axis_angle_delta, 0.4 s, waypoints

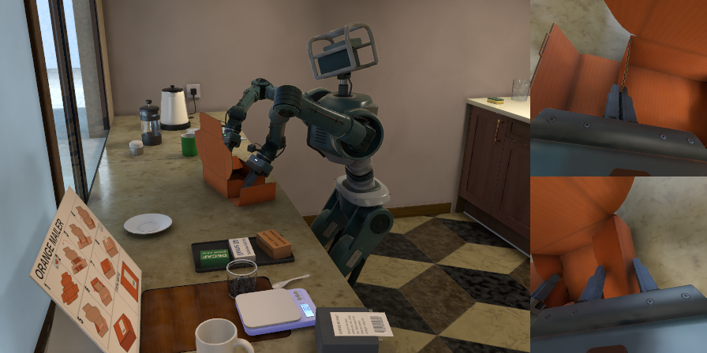R 481 -118 70, 36 37 -85, 27 -92 -28, 47. L 426 90 36, 60 18 -78, 29 -96 0, 2. Base. Camera 704 1746 692, -20 -92 -34, -98 21 0

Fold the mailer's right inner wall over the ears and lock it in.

right position: 0.4 0.1 -0.6; rotation: -0.81 -0.57 0.09 5.1; gripper: 4.4
left position: 0.2 0.0 -1.3; rotation: -0.24 0.97 -0.03 3.1; gripper: 0.0
base: 0.0 0.0 0.0
